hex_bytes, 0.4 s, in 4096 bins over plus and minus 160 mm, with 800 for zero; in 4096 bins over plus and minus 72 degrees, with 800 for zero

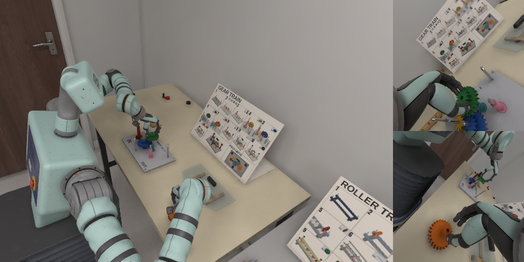R -12 743 566, 0 100 -1, -38 1 92, 28, tips 13 19 105, 20 60 105, 5 60 105. L -152 692 916, 0 100 1, -82 1 -57, 26, tips 13 -20 104, 20 -58 105, 5 -59 105. Base. Camera 807, 4 59 81, 100 -7 0

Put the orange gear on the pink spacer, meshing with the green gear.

8018177FA800800800A7E8008008008008008008008008007E97F9805800800800DCB800800800800800800800800800800800800
